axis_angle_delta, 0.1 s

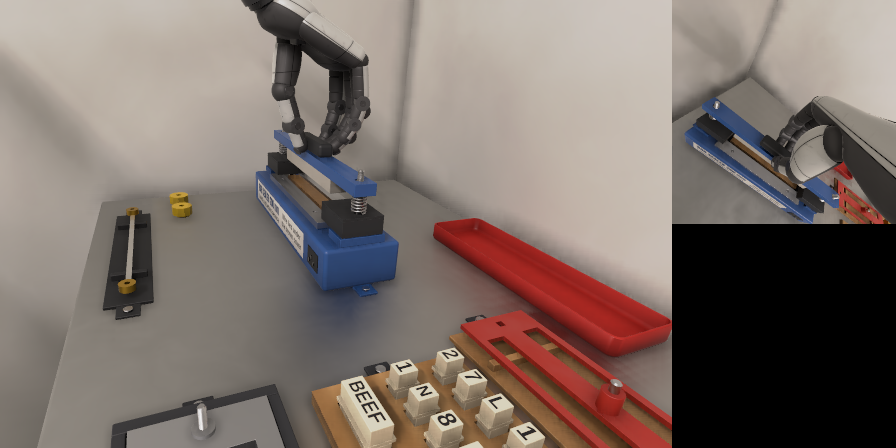R 676 47 146, 0 0 -100, 97 -24 0, 17, tips 22 45 176, 30 84 178, 6 82 177, -18 79 173, -39 82 155. Base. Camera 270 -430 266, 64 67 -38, 73 -68 5

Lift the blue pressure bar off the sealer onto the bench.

position: 0.0 0.0 0.0; rotation: 0.29 0.54 -0.79 0.2; gripper: 0.2; thumb: 0.2 2.5 -0.8; index: -0.1 -1.2 -0.4; middle: 0.0 -0.6 -0.2; ring: 0.0 -0.4 -0.2; little: 0.0 0.1 0.0
base: 0.0 0.0 0.0
